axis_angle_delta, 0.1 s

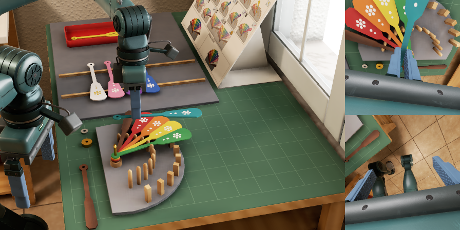R 386 -158 197, 0 0 -100, 0 -100 0, 110. L 487 164 118, 4 -14 -99, 23 -96 15, 9. Base. Camera 715 -800 808, -12 81 -58, 99 15 0

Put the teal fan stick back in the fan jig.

right position: 0.0 0.0 0.0
left position: 0.0 -3.0 -0.4; rotation: -0.14 -0.04 0.99 6.3; gripper: 0.0
base: 0.0 0.0 0.0
